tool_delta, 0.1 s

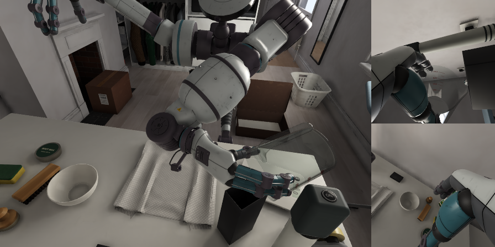R -346 126 647, 0 100 0, -19 0 -98, 119, tips 21 -14 152, 30 130 154, 6 130 155. L 182 347 288, 99 16 5, -11 35 93, 113, tips 9 11 151, 31 -125 152, 5 -121 154. Camera 613, 1 61 79, 100 -1 0

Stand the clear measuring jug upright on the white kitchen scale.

R500500500 L491503499497510498485t501475504i499517502m500513500
